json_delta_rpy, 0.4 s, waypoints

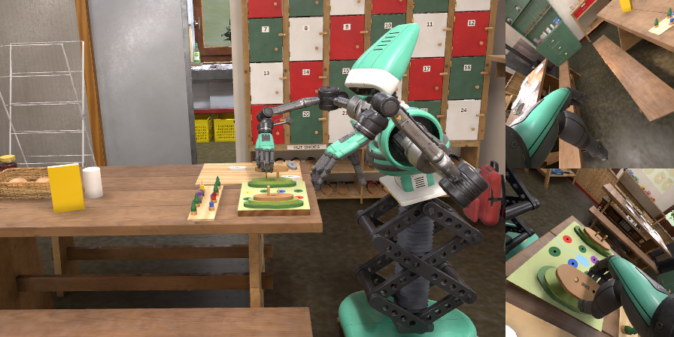R 498 -231 102, 0 0 -100, 6 100 0, 45, tips 15 16 124, 21 77 126, 4 76 125, -13 74 122, -28 73 109. L 374 544 285, -1 0 -100, -100 0 1, 96, tips 15 12 123, 21 -106 124, 4 -106 125, -13 -107 122, -28 -104 102. Base. Camera 626 1753 693, -3 -96 -29, -100 4 -3

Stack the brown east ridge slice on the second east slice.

{"right": {"position": {"x": 0.2, "y": 0.0, "z": -4.0}, "rotation": {"roll": 0.3, "pitch": 0.4, "yaw": -0.8}, "grip": 0.32, "thumb": {"thumb_x": 0.7, "thumb_y": 24.9, "thumb_z": -5.9}, "index": {"index_x": -0.4, "index_y": -13.3, "index_z": -2.1}, "middle": {"middle_x": 0.0, "middle_y": -8.9, "middle_z": -2.0}, "ring": {"ring_x": 0.5, "ring_y": -2.8, "ring_z": -0.1}, "little": {"little_x": 0.1, "little_y": -0.2, "little_z": 0.0}}, "left": {"position": {"x": 0.0, "y": 0.3, "z": -0.2}, "rotation": {"roll": -0.1, "pitch": -0.5, "yaw": 0.0}}, "base": {"forward": 0.1, "left": 0.3, "turn_left": 0.0}}
